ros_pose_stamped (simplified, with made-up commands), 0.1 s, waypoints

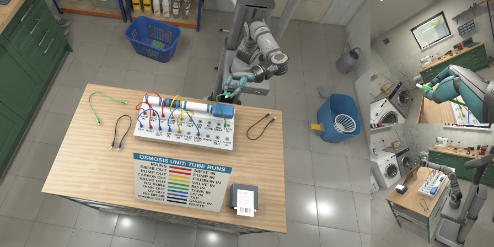R 573 -132 502, 88 -37 -30, -38 -92 0, 2, tips 15 30 104, 13 51 106, 6 38 53. Base. Camera 1063 -235 1191, -45 -5 -89, -14 99 2
pose: {position: {x: 0.5731, y: -0.1318, z: 0.5019}, orientation: {x: 0.792, y: -0.156, z: 0.579, w: 0.117}}
gripper: {position: 0.0021}
thumb: {thumb_x: 0.0145, thumb_y: 0.0297, thumb_z: 0.1043}
index: {index_x: 0.0131, index_y: 0.0509, index_z: 0.1059}
middle: {middle_x: 0.0056, middle_y: 0.0378, middle_z: 0.0527}
base: {forward: 0.0000, left: 0.0000, turn_left: 0.000}

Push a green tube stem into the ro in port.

pose: {position: {x: 0.5736, y: -0.1309, z: 0.5014}, orientation: {x: 0.792, y: -0.153, z: 0.579, w: 0.116}}
gripper: {position: 0.0000}
thumb: {thumb_x: 0.0156, thumb_y: 0.0406, thumb_z: 0.1010}
index: {index_x: 0.0148, index_y: 0.0397, index_z: 0.1024}
middle: {middle_x: 0.0055, middle_y: 0.0379, middle_z: 0.0527}
base: {forward: 0.0000, left: 0.0009, turn_left: 0.000}
